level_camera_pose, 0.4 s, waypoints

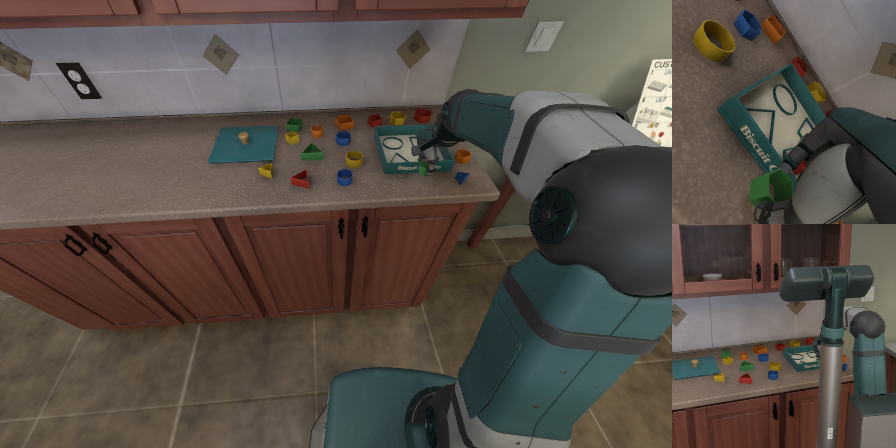R 238 443 579, 20 98 3, -15 0 99, 17, tips 15 24 124, 15 68 126, 7 44 72. Base. Head 6 50. Camera 1426, 0 76 65, 100 0 0
R560611395520598503485500599017t500500500i500500500m500500500 B500500500 E500500

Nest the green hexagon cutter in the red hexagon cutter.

R568609415517599501492500600013t500503500i500498499
